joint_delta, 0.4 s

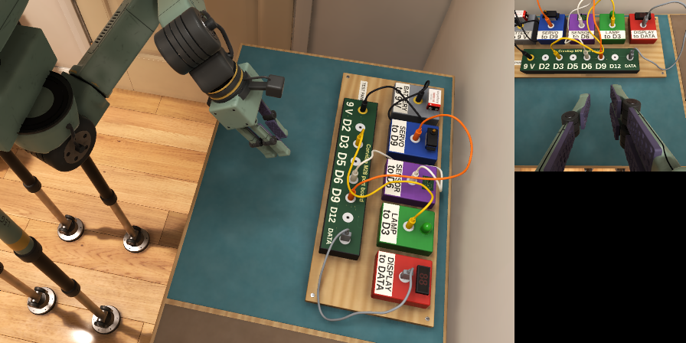R joints -71 105 48 124 80 99 -58, 638 32 1055, 52 1 -86, 0 -100 -1, 27. Torso joints 569. Base. Camera 712 -429 1786, -11 47 -88, 98 21 -1

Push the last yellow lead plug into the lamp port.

R501499502496496502500500 B500500500
